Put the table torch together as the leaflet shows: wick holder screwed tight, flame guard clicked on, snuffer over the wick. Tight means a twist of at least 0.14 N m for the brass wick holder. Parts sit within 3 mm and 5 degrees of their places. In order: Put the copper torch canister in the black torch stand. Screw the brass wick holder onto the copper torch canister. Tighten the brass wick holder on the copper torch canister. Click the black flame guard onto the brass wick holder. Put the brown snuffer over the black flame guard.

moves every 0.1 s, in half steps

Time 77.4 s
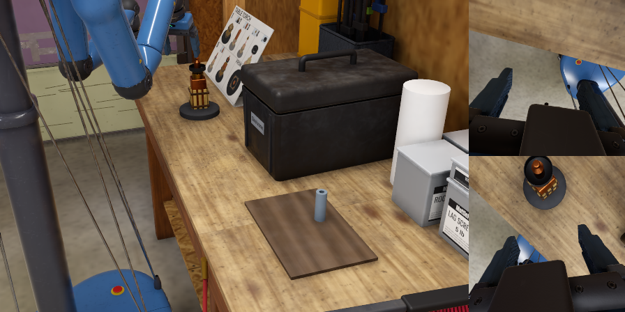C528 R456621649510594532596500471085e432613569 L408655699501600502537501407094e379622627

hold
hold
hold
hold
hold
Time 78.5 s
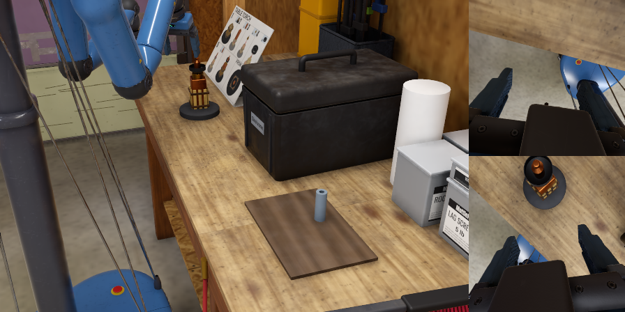C528 R456621649510594532596500471085e432613569 L408655699501600502537501407094e379622627

done
